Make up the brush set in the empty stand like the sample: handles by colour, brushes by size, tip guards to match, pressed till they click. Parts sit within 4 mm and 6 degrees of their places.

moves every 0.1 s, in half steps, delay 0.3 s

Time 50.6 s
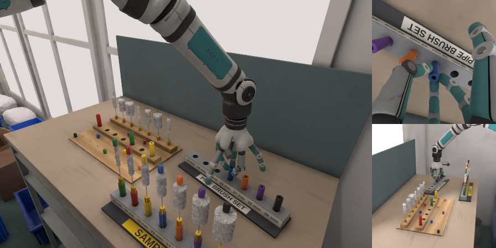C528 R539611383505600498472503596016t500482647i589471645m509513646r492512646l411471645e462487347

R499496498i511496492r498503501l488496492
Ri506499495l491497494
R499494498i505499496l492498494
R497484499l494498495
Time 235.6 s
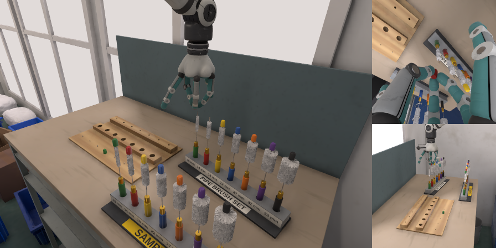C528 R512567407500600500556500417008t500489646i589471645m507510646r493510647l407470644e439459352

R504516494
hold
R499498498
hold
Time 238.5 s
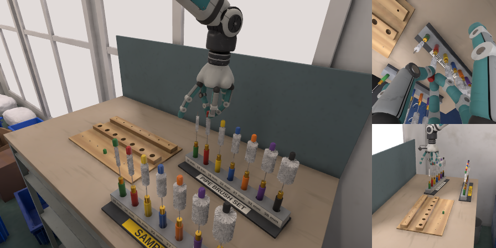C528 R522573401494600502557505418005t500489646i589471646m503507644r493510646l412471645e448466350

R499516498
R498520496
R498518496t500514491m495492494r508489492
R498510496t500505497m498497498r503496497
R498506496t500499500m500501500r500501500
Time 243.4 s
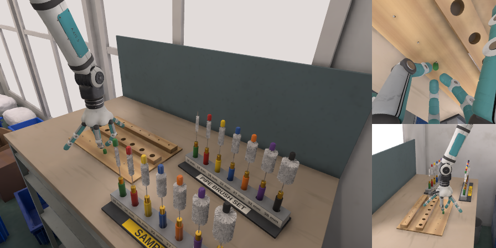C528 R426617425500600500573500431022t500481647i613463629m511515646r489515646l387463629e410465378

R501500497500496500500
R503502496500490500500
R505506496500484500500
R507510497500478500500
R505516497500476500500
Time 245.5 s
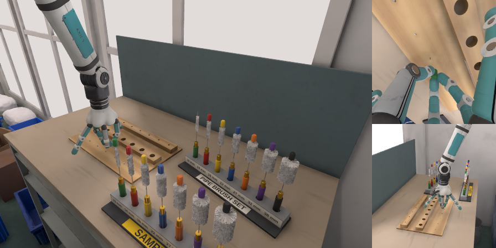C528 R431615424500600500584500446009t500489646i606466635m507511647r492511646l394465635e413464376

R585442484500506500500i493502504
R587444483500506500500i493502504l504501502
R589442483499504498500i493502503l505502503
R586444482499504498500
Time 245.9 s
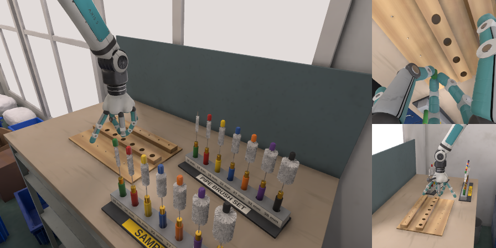C528 R449601421500600500582500443009t500489646i598468640m507511647r492511646l401468640e419457367

R587444483500506500500i497501502m496494496r504496497l505502502
R589446483500506500500
R589448483499506498500
R589448483499506498500m497494497l502501501
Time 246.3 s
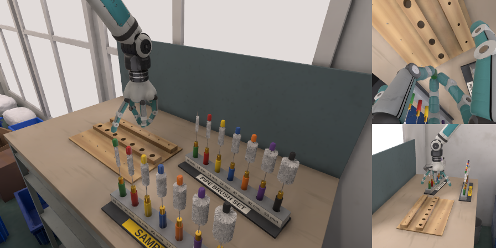C528 R468589418500600500580500440009t500489646i590471644m507511647r492511646l406469643e425455360

R589448483500506500500
R589450483500504500500
R587456483499504498500
R578466483499504498500
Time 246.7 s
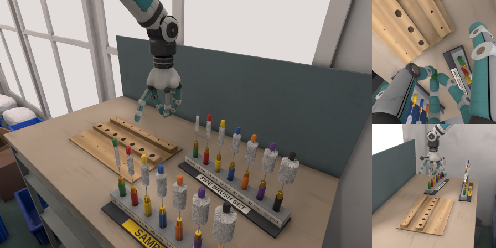C528 R488578415500600500577500437009t500489646i589471645m507510646r493511646l410471644e431455355

R556482487
R533496491
R514500496
R503498496
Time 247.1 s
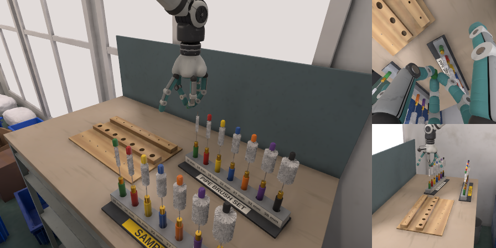C528 R507568412500600500575500434009t500489646i589471645m508510647r493511646l411471645e438459353

hold
hold
R504506498t500508495i501500499m494493495r503494496l499499499
R506512499501500497500t500514492i503499498m491488492r506490493l497499499
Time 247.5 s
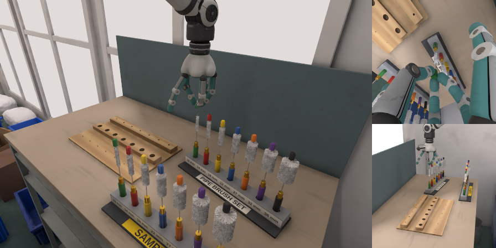C528 R512568411500600499575500434009t500489646i589471645m508510647r493511646l411471645e440461353

R504516498t500518489i502499499m489485489r509487491l498499499
R499518498501500497500
R499518498i499500501l502500501
R501518497t500517488i498501501
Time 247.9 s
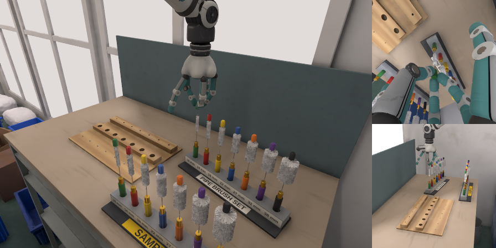C528 R513570411501600500575499434008t500489646i590471645m507510646r493511645l410471644e441462353

R500518496
R498520496
R498524496t500518488m490484488r510486490
R498528496t500520486m488482486r511485488
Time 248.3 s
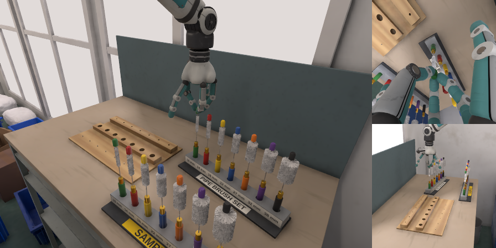C528 R513574411502600500575499434007t500490646i591470645m507510646r493510646l410470645e441463354

R498526496t500522484m487481485r512483487
R497522495t500524482m486481485r513483486
R497506495498500501500
R495496494
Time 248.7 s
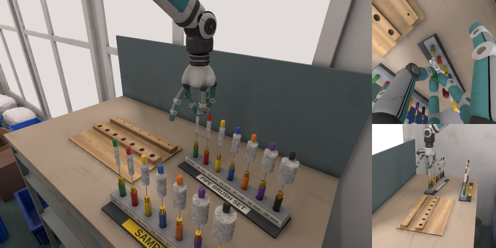C528 R513576412503600500575498434006t500490645i589471645m507509645r493509645l410471645e442464355

R496486495
R498478496
R498476496t500519488i499500500m489484488r511487489l502501501
R498482496t500516490m490486490r510488491
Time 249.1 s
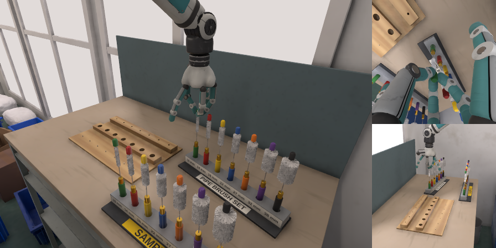C528 R513576411502600500575498434006t500491645i589471645m507509646r492509645l410471645e442464355

R498490496m490486489l501501500
Rt500517489
hold
hold
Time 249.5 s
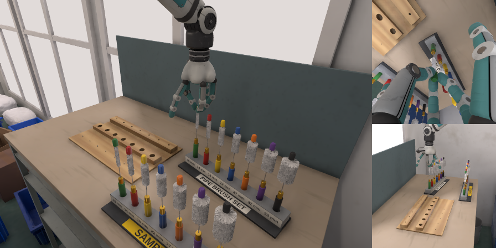C528 R513573411502600499575498434007t500490645i588471645m507509646r492509645l412471645e441462354

R500506496
R500516496
R499522498
R499520498t500513492m492490492r508491493
R499512498t500505498m497496498r503497498
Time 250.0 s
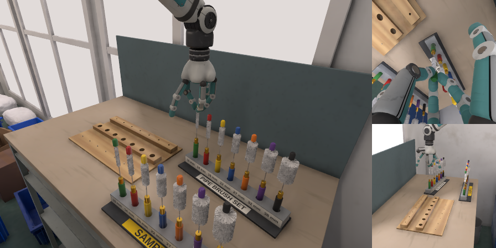C528 R513573411502600499575498434007t500490645i588471645m507509646r491509645l412472645e441463354

R498510496t500499500m500500501r500501500
R498508496m501500500
R500506496t500499500m500500499r499501500
R500500496t500499500m500501499
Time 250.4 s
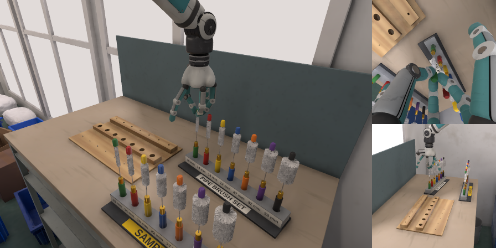C528 R513576411502600500575498434007t500490646i588471645m507510646r491509646l412472645e442464355

Rt500497500i502499499m502503500r498502500l498499499
Rt500494500i509497495m503505500r497505500l491497495
Rt500494500i516495491l484495491
Ri516495490r499503500
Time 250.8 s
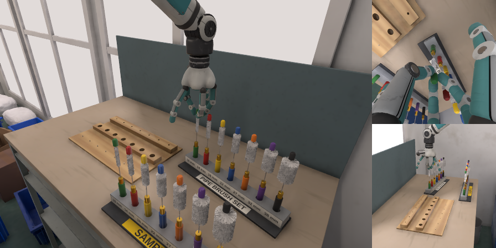C528 R513577411502600499575498434011t500488646i588471645m508511646r490511646l412472645e442465355

Ri514496490r501501501l485495490
R499496498i510497492
R498488496t500500501l493497494
R497474495t500497500i504499497m502502500r499502500l497499497
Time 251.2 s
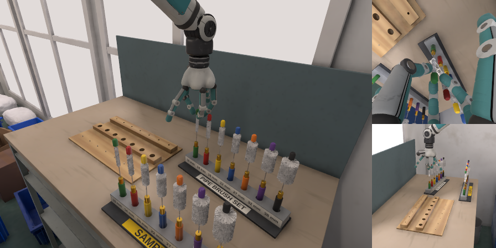C528 R513577411502600499575498434022t500482646i602467638m511515646r488515646l399467638e442464355

R490456489t500494500m504505500r496505500
R479440483t500491500m505507500r494508500l497499497
R462432471t500489500m506509500r493509500
R449430462t500489500m507509500r493509500
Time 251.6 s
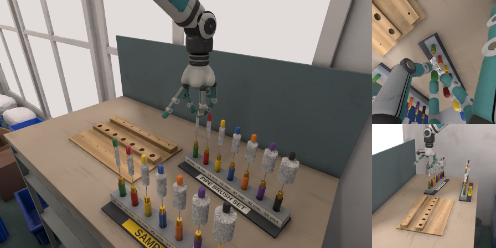C528 R512575411502600499575498434023t500481647i612464630m512516646r489516647l389464631e441463354

R442434456t500490500m506509500r494509500
R439440456r496506500
R443450458
R449462462
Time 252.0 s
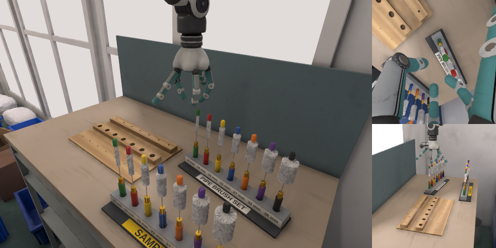C528 R505561406502600500575498434046t500469646i613464629m518525646r482525646l388464630e433452348

R462484471
R479502483
R492506493
hold
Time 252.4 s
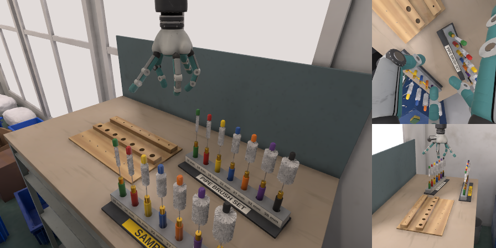C528 R493551397503600500575498434059t500462646i613464629m522531646r478531646l388464630e421442339

hold
hold
hold
hold
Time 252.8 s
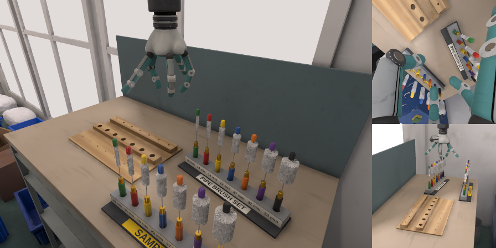C528 R490551396502600499575498434060t500462646i613464629m522531646r478531646l388464630e420440338

hold
hold
hold
hold
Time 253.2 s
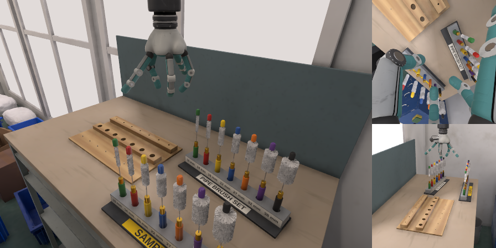C528 R490551396502600499575498434060t500462646i613464629m522531646r478531646l388464630e420440338

hold
hold
hold
hold
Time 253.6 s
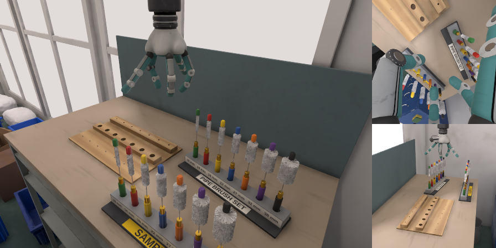C528 R490551396502600499575498434060t500462646i613464629m522531646r478531646l388464630e420440338

done
